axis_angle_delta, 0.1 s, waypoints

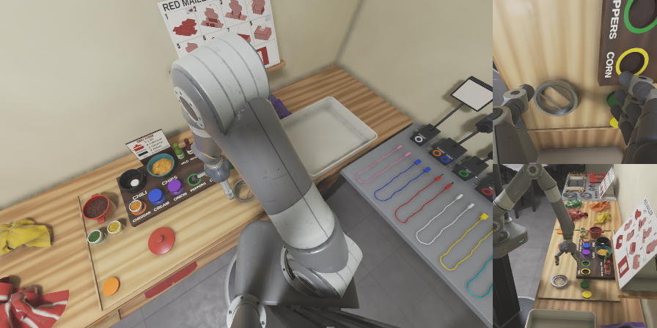R 391 273 114, 5 -8 -100, 89 46 1, 128, tips 0 -76 176, 30 75 178, 0 75 178, -30 74 178. Base. Camera 8 159 922, 51 2 -86, 4 -100 0

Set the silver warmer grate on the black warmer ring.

position: -0.1 -6.5 -1.7; rotation: 0.07 0.08 -0.99 10.0; gripper: 12.8; thumb: 0.0 0.0 0.0; index: 0.0 0.0 0.0; middle: 0.0 0.0 0.0; ring: 0.0 0.0 0.0
base: 0.0 0.0 0.0
